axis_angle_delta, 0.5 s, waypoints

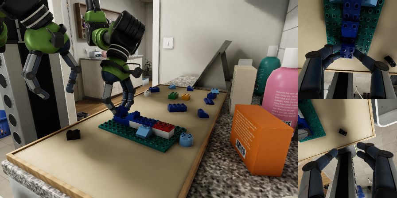R 397 -220 143, 0 0 -100, -25 -97 0, 43, tips 0 -31 145, 12 30 147, -12 29 147. L 473 -76 63, 1 7 -100, -9 -99 -7, 26, tips 0 21 144, 12 -21 146, -12 -21 146. Base. Camera 793 -476 251, -46 84 -30, 88 48 0

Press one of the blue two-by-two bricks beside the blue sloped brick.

right position: 0.0 0.0 0.0; gripper: 4.4; thumb: 0.0 0.0 0.0; index: 0.0 0.0 0.0; middle: 0.0 0.0 0.0
left position: -0.1 0.1 -0.8; rotation: 0.99 -0.17 0.01 1.8; gripper: 1.1; thumb: 0.0 -1.8 -0.7; index: 0.0 1.8 -0.7; middle: 0.0 1.8 -0.6
base: 0.0 0.0 0.0
